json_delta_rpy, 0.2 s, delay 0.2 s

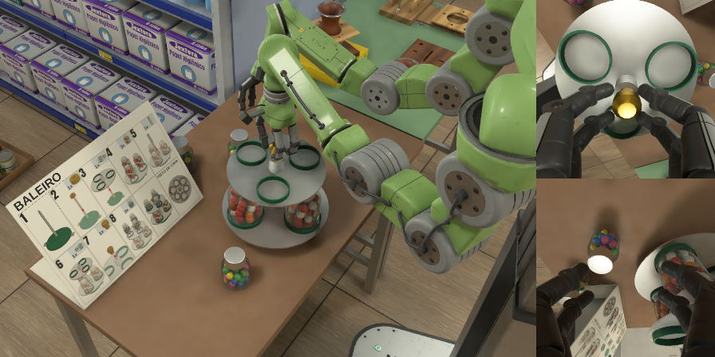R 586 -295 180, 11 31 -94, -93 36 1, 79, tips 19 -48 146, 18 48 147, -18 47 146, -18 -47 147. L 486 -107 256, 0 0 -100, 73 -69 0, 26, tips 18 21 146, 18 -21 146, -18 -20 146, -18 21 146. Base. Camera 206 823 1197, 21 -65 -73, -95 -31 0

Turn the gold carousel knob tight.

{"left": {"position": {"x": 0.1, "y": 0.0, "z": -0.7}, "rotation": {"roll": 0.0, "pitch": -0.1, "yaw": 24.7}, "grip": 0.21}}
